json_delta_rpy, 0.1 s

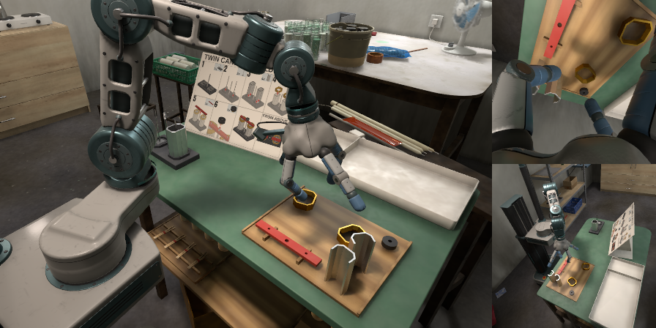R 419 -304 178, 9 -25 -96, 89 -42 19, 57, tips 0 -38 158, 124 0 138, 0 38 158, -124 0 138. Base. Camera -123 -501 602, 68 48 -55, 58 -82 0

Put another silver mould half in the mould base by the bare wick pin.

{"arm": {"position": {"x": -3.5, "y": -23.4, "z": -1.3}, "rotation": {"roll": -0.3, "pitch": 3.2, "yaw": -4.5}}}
